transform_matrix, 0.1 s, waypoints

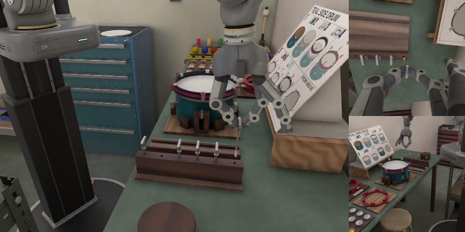R 721 139 185, 9 5 -99, 85 52 10, 2, tips 0 -14 175, 30 95 176, 0 11 177, -30 95 176. Base. Camera 954 -342 468, -59 65 -47, 75 66 -2
matrix: -0.520 0.850 0.088 0.721 0.854 0.517 0.053 0.139 -0.001 0.102 -0.995 0.185; gripper: 0.002; thumb: 0.000 -0.014 0.175; index: 0.030 0.095 0.176; middle: 0.000 0.011 0.177; ring: -0.030 0.095 0.176
base: 0.000 0.000 0.000

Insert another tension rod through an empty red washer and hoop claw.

matrix: -0.506 0.858 0.091 0.720 0.863 0.503 0.051 0.139 -0.002 0.104 -0.995 0.185; gripper: 0.001; thumb: 0.000 -0.002 0.169; middle: 0.000 -0.009 0.167
base: 0.001 0.000 0.000
